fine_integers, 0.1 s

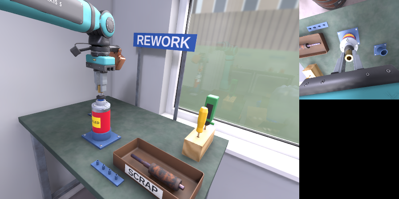R 542 404 1006, 0 0 -100, -42 91 0, 21. Camera 415 -178 1168, 49 81 -32, 87 -49 9
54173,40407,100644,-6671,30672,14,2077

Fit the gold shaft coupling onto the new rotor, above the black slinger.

54222,40395,98816,-6668,30668,16,0
